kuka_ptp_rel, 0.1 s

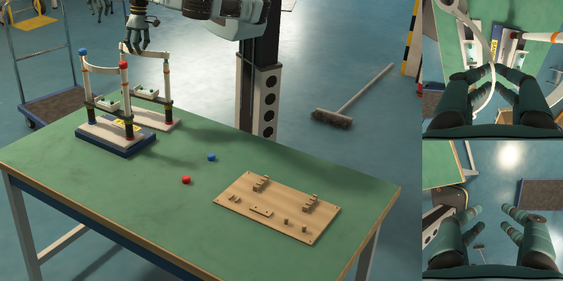R joints 115 84 -107 91 93 -97 80, 429 -500 1050, 0 0 -100, 29 -96 0, 29, tips 18 -23 131, 19 23 131, -19 23 131, -19 -22 131. L joints 106 18 -96 99 -87 92 114, 456 28 1059, 18 13 -97, 80 55 22, 0, tips 19 8 129, 19 -6 129, -19 -7 129, -19 8 129. Torso joints 728. Base. Camera 1074 1761 1787, -40 -75 -52, -88 47 0

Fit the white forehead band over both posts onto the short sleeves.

R: GRIP(29.6)
L: PTP_REL {A1 -0.59, A2 0.22, A3 0.15, A4 -0.77, A5 0.62, A6 -0.16, A7 -0.89}
